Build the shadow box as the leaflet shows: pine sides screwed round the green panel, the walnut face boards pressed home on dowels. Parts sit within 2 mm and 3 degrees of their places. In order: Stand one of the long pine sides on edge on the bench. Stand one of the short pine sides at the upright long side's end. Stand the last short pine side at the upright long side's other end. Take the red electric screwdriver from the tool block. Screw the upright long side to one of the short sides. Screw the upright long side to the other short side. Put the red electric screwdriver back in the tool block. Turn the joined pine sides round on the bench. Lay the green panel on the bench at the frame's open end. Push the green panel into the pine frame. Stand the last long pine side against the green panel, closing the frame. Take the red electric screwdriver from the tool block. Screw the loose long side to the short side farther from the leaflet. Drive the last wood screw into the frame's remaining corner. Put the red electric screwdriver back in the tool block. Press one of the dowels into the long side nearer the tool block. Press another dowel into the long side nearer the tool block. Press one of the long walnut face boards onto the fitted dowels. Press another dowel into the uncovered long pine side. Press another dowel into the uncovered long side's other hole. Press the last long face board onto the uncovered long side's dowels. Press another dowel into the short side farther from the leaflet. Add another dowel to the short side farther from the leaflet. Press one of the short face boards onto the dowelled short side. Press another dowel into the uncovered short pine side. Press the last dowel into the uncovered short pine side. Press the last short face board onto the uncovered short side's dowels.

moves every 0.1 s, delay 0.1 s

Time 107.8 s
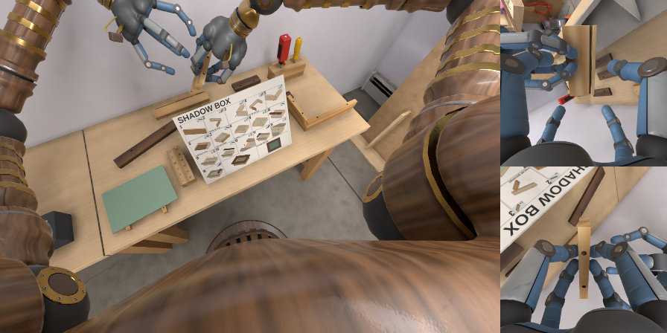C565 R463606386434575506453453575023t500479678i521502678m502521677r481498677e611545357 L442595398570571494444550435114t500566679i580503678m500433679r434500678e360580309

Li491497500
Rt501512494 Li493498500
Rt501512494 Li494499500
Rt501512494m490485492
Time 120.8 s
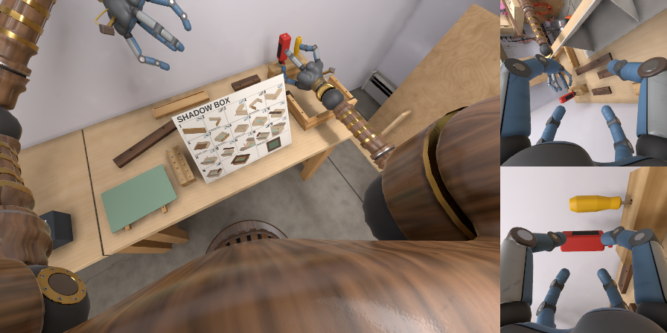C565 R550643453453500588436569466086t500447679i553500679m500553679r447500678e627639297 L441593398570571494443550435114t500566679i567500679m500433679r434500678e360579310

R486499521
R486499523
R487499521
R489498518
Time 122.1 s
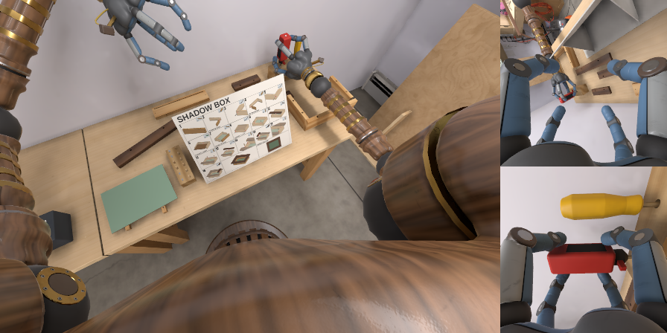C565 R540643469453500588436569466083t500449679i552500679m500552679r448500678e618638312 L441594398570571494443550435114t500566679i567500679m500433679r434500678e360579309

Rt500505500i496500500m500496500r504500500
Rt500505500i496500500m500496500r504500500
Rt500505500i496500500m500496500r504500500
Rt500505500i496500500m500496500r504500500
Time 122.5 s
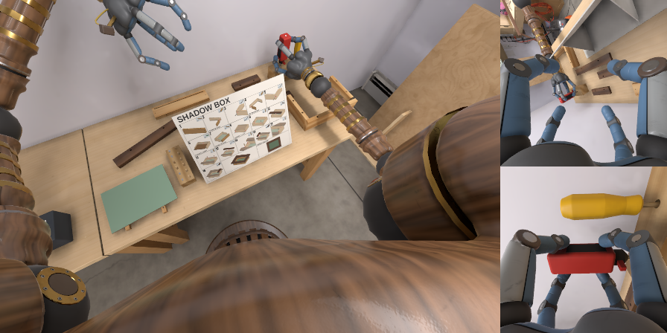C565 R541643469453500588436569466073t500455679i548500679m500548679r453500678e618638312 L441594398570571494443550435114t500566679i567500679m500433679r434500678e360579309

Rt500505500i496500500m500496500r504500500
Rt500500501i496500500m500496500r504500500
Rt500499500i495500500m500496500r500501500
Ri501500500m500496500r499500500
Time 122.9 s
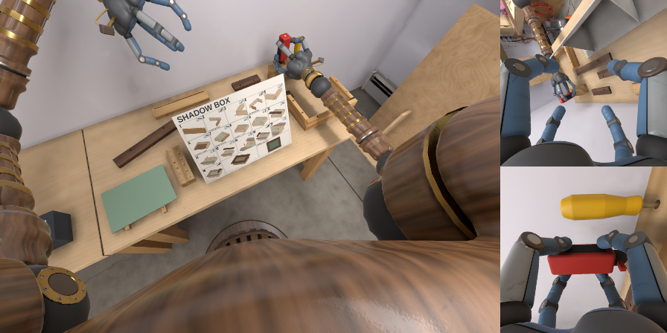C565 R541643469453500588436569466064t500458679i543500679m500541679r456500679e618638312 L441594398570571494443550435114t500566679i567500679m500433679r434500678e360579309

Ri501500500m500496500
Rt500507498i490500497m500492498r509500498
Rt500521491i470500487m500474487r528500488
Rt500532484i455501475m500458475r543500477
Rt500533481i453501471m501454470r546499472
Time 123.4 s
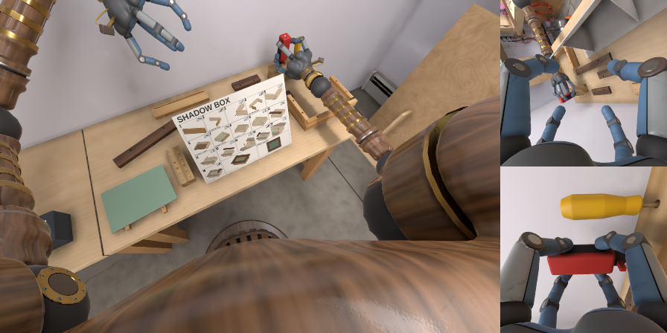C565 R541643469453500588436569466056t500462678i539498678m499538678r460501677e618638312 L441594398570571494443550435114t500566679i567500679m500433679r434500678e360579309

Rt500531482i455502472m501455471r544498473
Rt500530483i456503473r544497474
Rr544496474
Rm502455472
hold
Ri456505474r544495474
hold
R501499498
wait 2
R500496498i457506473m503455471
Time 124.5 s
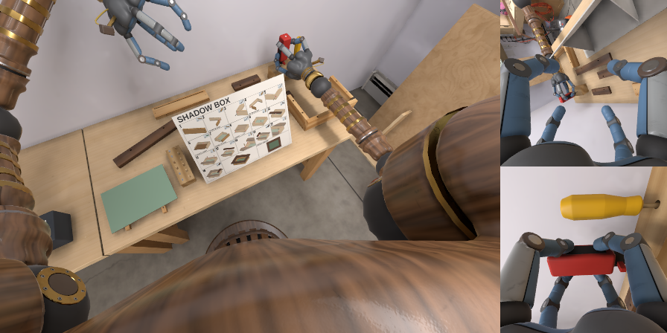C565 R541643469453500588436569466053t500464677i538498677m498537677r461502677e618638312 L441594398570571494443550435114t500566679i567500679m500433679r434500678e360579309

R500492498
R500486498
R500480498i456506473m504455471r544494474
R499474498
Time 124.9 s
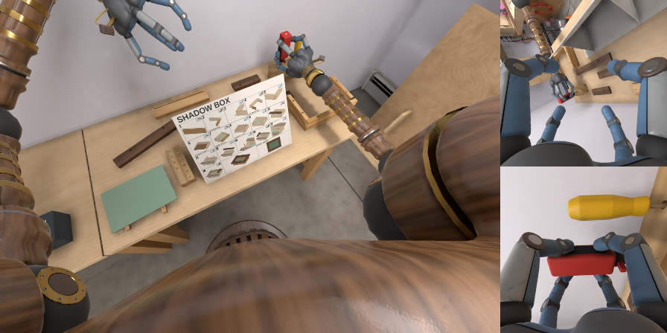C565 R541640469453500588436569466053t500464677i538499677m498537677r461502677e619637312 L441594398570571494443550435114t500566679i567500679m500433679r434500678e360579309

R499470498
R499468498i456507473r544493473
R499469498
R499473499
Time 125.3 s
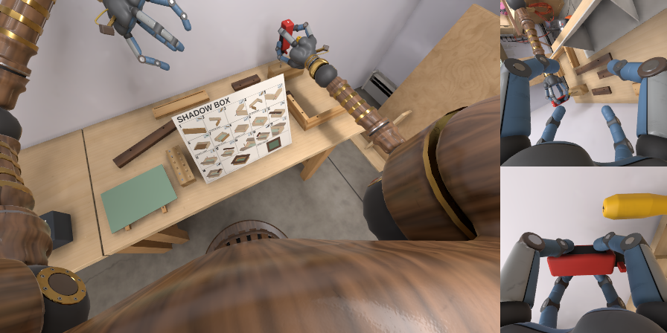C565 R541626469453500588436569466053t500464677i538499677m498537677r461502677e625629315 L441594398570571494443550435114t500566679i567500679m500433679r434500678e360579309

R500479499
R499488498501499500500i457508473m505455471
R499495498
hold
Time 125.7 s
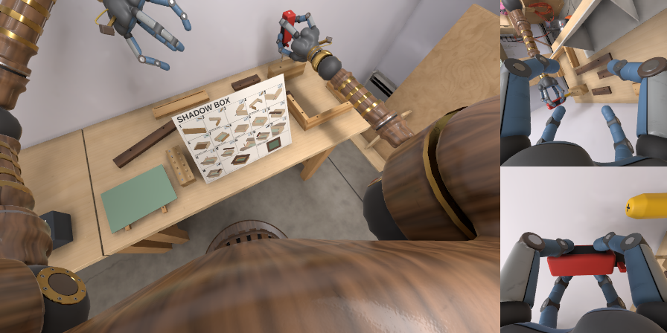C565 R541621469452500588437569466053t500464677i538499677m498537677r461502677e627626317 L441594398570571494443550435114t500566679i567500679m500433679r434500678e360579309

hold
Ri456509473r544492473
hold
R499490498e497499503
R499477498e502491507
